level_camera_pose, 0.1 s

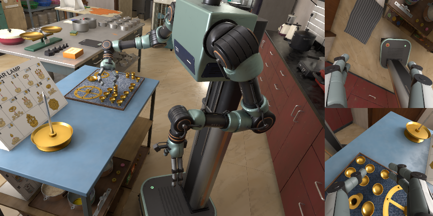R -265 623 1163, 11 70 -71, -93 -18 -32, 49, tips 0 -37 146, 12 30 147, -12 29 147. L 102 651 576, 0 100 0, -26 0 97, 126, tips 0 75 145, 12 -74 147, -12 -74 147. Base. Camera 1526, 6 55 83, 99 -10 0
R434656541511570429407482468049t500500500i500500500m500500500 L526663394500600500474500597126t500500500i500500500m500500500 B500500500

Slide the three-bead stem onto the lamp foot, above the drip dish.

R440655554516571431411481459040t500505499i500493499m500493499
